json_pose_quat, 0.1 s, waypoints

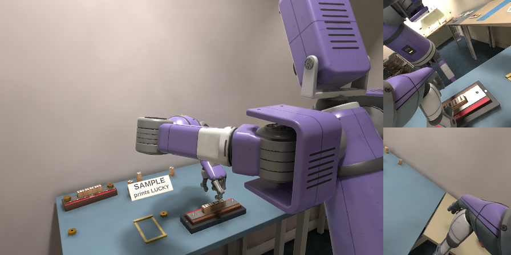R 450 -351 184, 0 0 -100, 100 0 0, 96, tips 15 -12 123, 21 106 124, 4 106 125, -13 107 122. L 402 129 88, 0 1 -100, 100 3 0, 30, tips 16 -16 107, 16 -79 108, 6 -44 74, -10 -40 65. Base. Camera -280 579 561, 84 -47 -27, -49 -87 -1
{"right": {"position": [0.450, -0.351, 0.184], "rotation": [0.000, 0.707, 0.707, 0.001], "gripper": 0.096, "thumb": [0.015, -0.012, 0.123], "index": [0.021, 0.106, 0.124], "middle": [0.004, 0.106, 0.125], "ring": [-0.013, 0.107, 0.122]}, "left": {"position": [0.402, 0.129, 0.088], "rotation": [0.004, -0.696, -0.718, -0.007], "gripper": 0.030, "thumb": [0.016, -0.016, 0.107], "index": [0.016, -0.079, 0.108], "middle": [0.006, -0.044, 0.074], "ring": [-0.010, -0.040, 0.065]}, "base": [0.000, 0.000, 0.000]}

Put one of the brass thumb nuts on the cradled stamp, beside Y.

{"right": {"position": [0.450, -0.350, 0.185], "rotation": [0.000, 0.707, 0.707, 0.000]}, "left": {"position": [0.402, 0.130, 0.100], "rotation": [0.002, -0.696, -0.718, -0.003], "thumb": [0.015, -0.015, 0.108]}}
